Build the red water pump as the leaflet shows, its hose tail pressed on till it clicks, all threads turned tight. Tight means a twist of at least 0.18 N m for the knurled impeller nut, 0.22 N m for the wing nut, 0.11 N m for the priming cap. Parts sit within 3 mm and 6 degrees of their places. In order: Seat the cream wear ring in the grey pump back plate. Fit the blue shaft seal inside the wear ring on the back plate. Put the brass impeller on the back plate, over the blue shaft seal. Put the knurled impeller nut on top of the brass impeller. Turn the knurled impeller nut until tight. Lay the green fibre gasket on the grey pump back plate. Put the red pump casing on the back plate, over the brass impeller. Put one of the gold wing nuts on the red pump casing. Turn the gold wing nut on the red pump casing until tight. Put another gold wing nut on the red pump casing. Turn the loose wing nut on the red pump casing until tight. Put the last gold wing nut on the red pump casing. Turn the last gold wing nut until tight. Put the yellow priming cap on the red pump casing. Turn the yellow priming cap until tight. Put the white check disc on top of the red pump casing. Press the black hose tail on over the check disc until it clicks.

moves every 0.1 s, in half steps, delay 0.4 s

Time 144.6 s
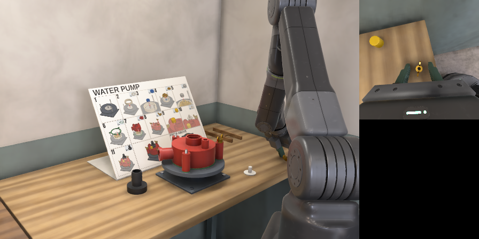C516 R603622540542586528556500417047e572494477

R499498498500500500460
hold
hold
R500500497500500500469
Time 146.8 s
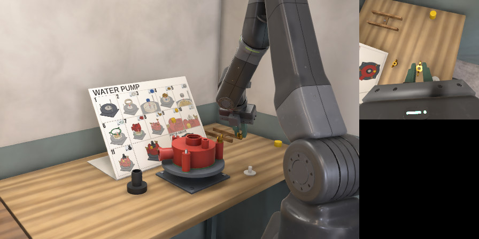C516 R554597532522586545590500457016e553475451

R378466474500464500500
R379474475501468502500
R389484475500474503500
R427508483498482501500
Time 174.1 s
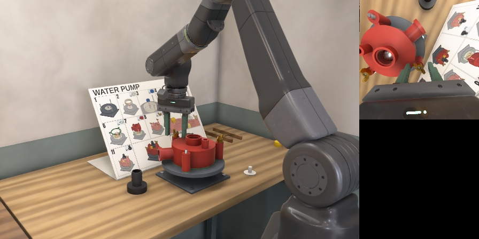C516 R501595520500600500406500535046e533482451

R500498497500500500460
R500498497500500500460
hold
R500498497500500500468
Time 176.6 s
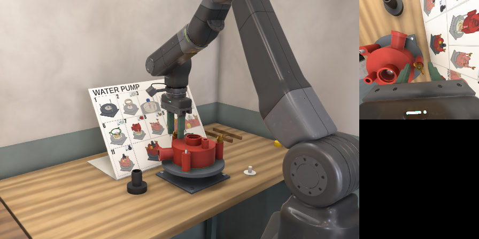C516 R501595520500600500444500583046e533482451

R546494541528402485500
R544498538521400478500
R542498534511402470500
R542500532502404464500
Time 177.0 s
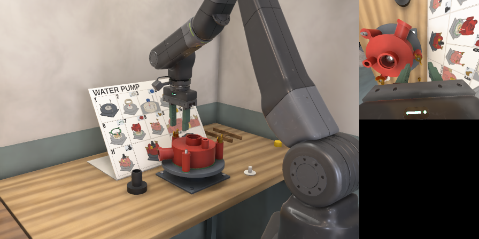C516 R505589523500600508425495566046e536479448

R542502529494404460500
R541504527489404461500
R540508525487404460500
R539512527485406462500
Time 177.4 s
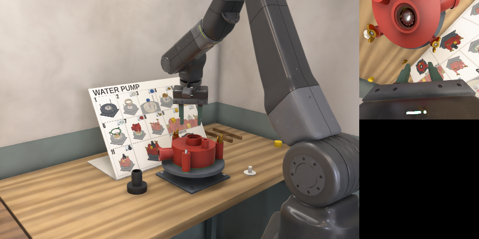C516 R515588532504597523400504498046e540478448

R537520525485406462500
R533526523488404462500
R529532521489402464500
R526538519488404462500
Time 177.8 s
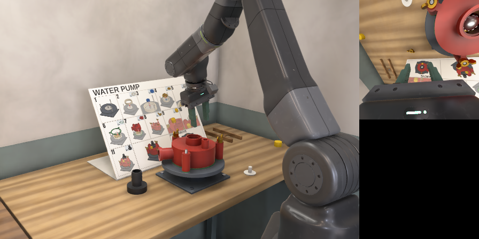C516 R523589539515596523430527433046e540481453

R520546515487406460500
R514550510484412460500
R512548506485422462500
R507536503489442471500
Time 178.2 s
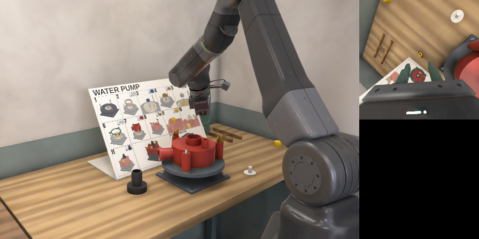C516 R530595544524593527499528404046e539484459

R503524498493464483500
R502510499497482492500
hold
hold
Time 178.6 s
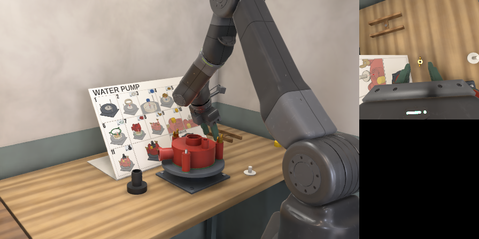C516 R534606547530589534563508423046e536490464

R500498497
R502502499
R511522512
R517544524
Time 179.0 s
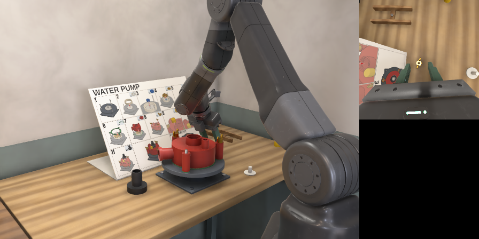C516 R534609548532587537576500435046e535492466

R514552520
R506546505
R502530496
R500516497
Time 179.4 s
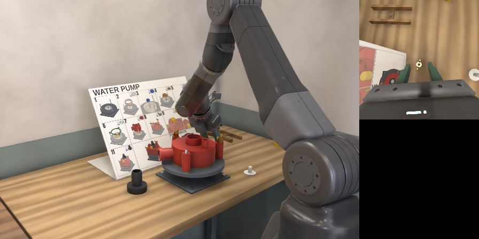C516 R536613549532588537576500435046e535493468

hold
hold
hold
R500498497
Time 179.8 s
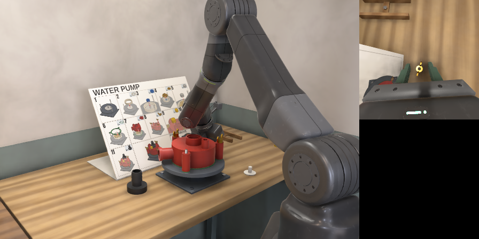C516 R537622551532588537576500435046e534500474

R500498497500500500460
R500498497500500500460
R500498497500500500460
hold
R502498499500500500464
hold
R500496497
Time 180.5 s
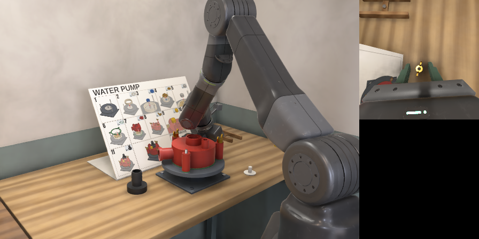C516 R537622551532588537576500435045e534500474

R500486497
R500470497
R498440497502492499500
R497410495500486500500
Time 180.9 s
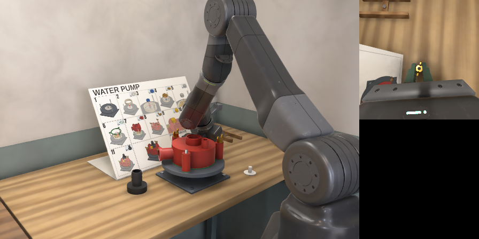C516 R537622551532588536576500435015e534500474

R494392485500482500500
R490390473500478500500
R480398455500476500500
R476410439500476500500
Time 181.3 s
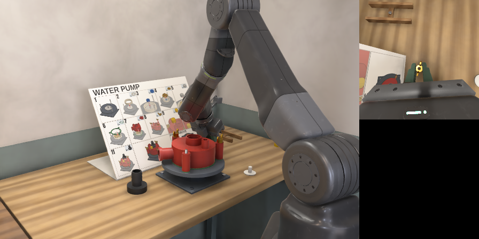C516 R536613551531587538578500438015e535496471

R468430420500474500500
R464448408500474500500
R460466399500474500500
R459482394500474500500
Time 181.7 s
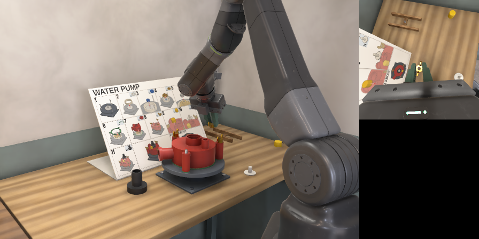C516 R533591544524587542587500451015e541482456

R458494392498474501500
R458502392498474501500
R458506392498474501500
R458508392500476500500
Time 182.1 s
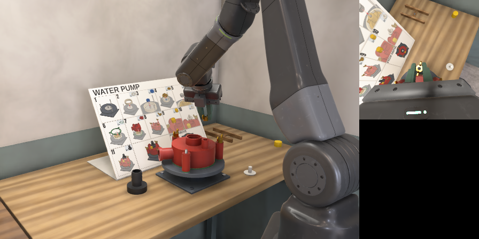C516 R525581524515587547595500469015e545471437

R458512395500480500500
R462520405498482501500
R476530439498488501500
R489534474
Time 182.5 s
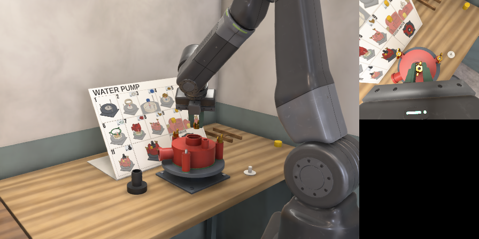C516 R516581502506587549599500488015e549465423

R495524493
R499508498498500501500
R502500499
hold
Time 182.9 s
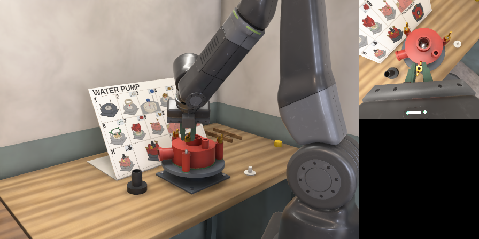C516 R510586485501587549600500499015e550464415

hold
hold
hold
R501500502
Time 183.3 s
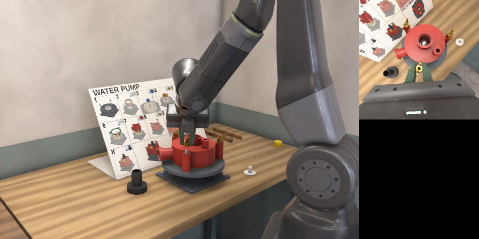C516 R509588485500588548600500499015e548465417

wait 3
R500506500
R500514500
R500518500
R500518500
R499514498
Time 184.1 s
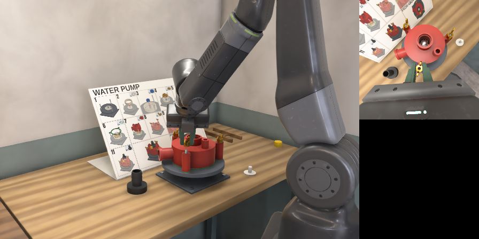C516 R509588485500588548600500499015e547465417

R502510499502504499500
R503504500502522499500
R503502500500546500500
R504502499500566500500
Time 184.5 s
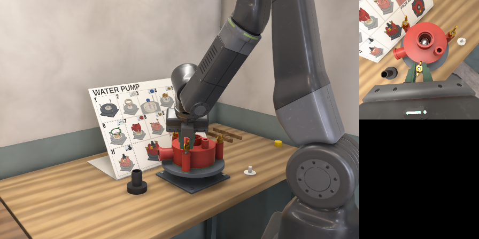C516 R509592486500588548600500499015e545466420

R504502499500578500500
R506502498500582500500
R506500498500584500500
R505500497501584502500
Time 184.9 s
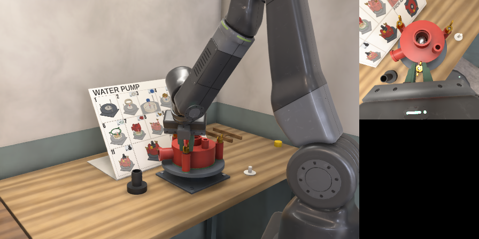C516 R509593485509587548598500483015e541467421

R505500497503584500500
R502500496502584499500
R502500496500580500500
R502500496501564502500
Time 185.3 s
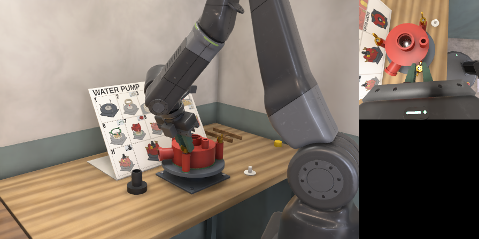C516 R510593485534587535572499431015e532471424

R500500497503544500500
R502500499502524499500
hold
hold
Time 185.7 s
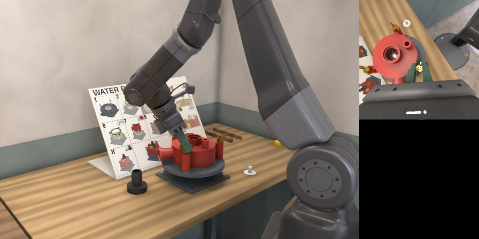C516 R511593484548587509520499402015e526476431

R500500500501500502531
hold
hold
hold
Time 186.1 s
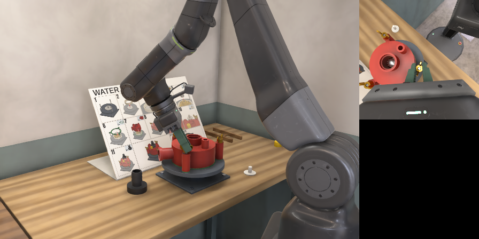C516 R511593484549587499499500400015e525478434

hold
hold
R502498499498496501500
R500496497488474514500
R499494498476448529500
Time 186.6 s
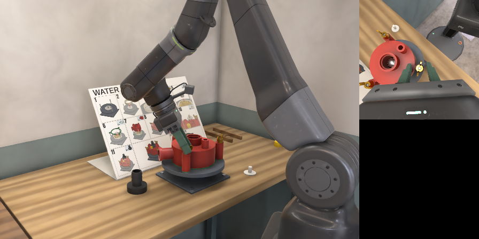C516 R511593484549587499499500400046e525478434

R499494498472428537500
R497498500474418536500
R496500498478414535500
R497504500483412534500
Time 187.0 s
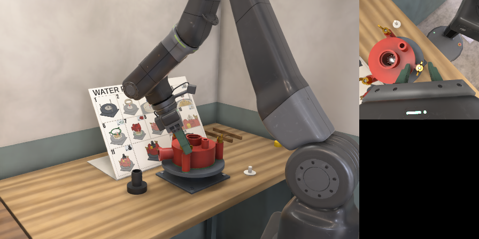C516 R510593484543590500512494401046e526477433

R499506498489412533500
R499506498494414529500
R499504498496410518500
R499502498497406507500
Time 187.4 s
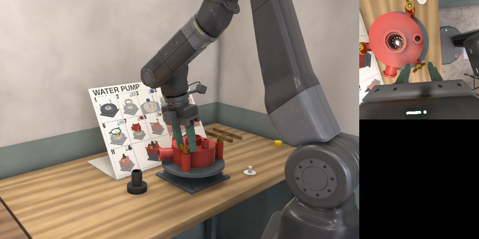C516 R510593484517598500568488428046e536471430

R499500498501410502500
R502498499500422500500
R502498499500452500500
R500500500500482500500
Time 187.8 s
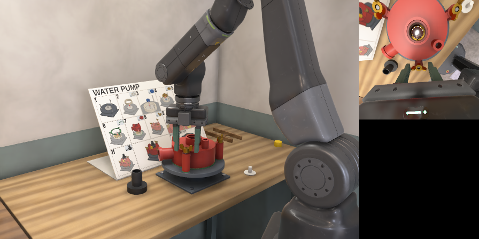C516 R509594484500600500599500486046e542469429

R500500497
hold
hold
hold
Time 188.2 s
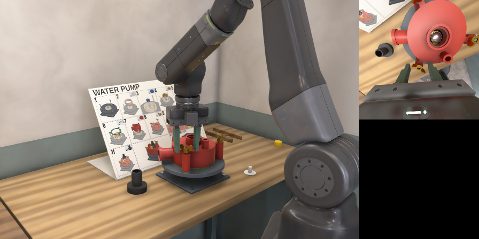C516 R509594484500600500595500531046e542469429

R502498499500500500460
R502498499500500500460
R502498499500500500460
R502500499500500500466
R502500499
hold
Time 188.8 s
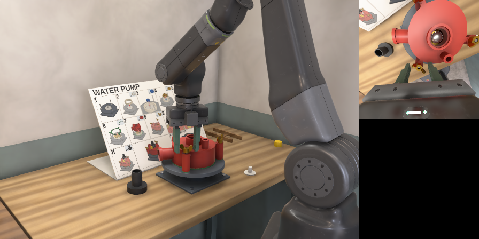C516 R509594484500600500595500532046e542469429

R502500499500526500500
R502500499500572500500
R502500499500606500500
R502500499500616500500
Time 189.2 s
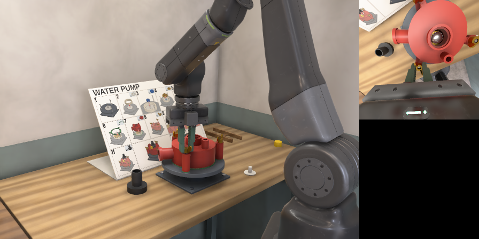C516 R509594484500600500595500532016e542469429

R502500499500616500500
R502500499500616500500
R502500499500618500500
R500500500500618500500
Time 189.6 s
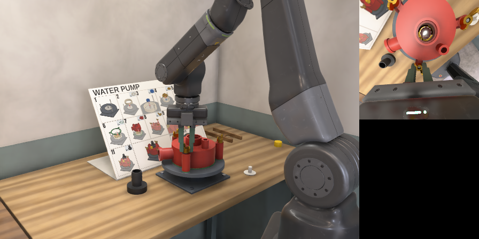C516 R509594484500600500599500487016e542469429

R500500500500616500500
R500500500500616500500
R500500500500618500500
R500500500500618500500
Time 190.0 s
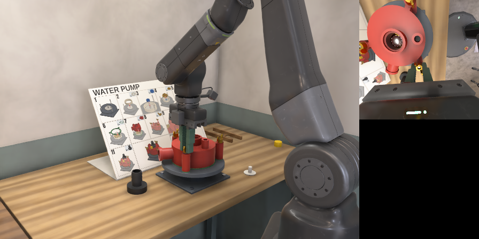C516 R509594484500600500555500416016e542469429

R500500500500616500500
R500500500500616500500
R501500502500618500500
R501500502500618500500
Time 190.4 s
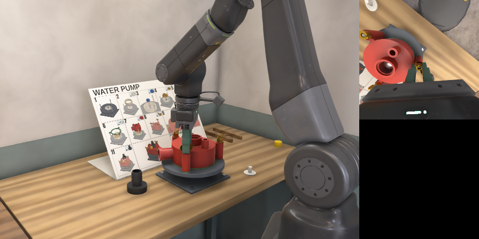C516 R509594484500600500472500404016e542469429

R501500502500618500500
R501500502500616500500
R501500502500616500500
R501500502500618500500
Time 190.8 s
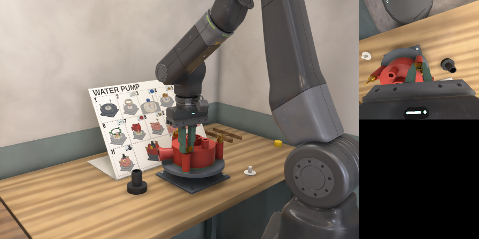C516 R509594484500600500409500459016e542469429

R501500502500618500500
R503500500500618500500
R503500500500616500500
R503500500500616500500
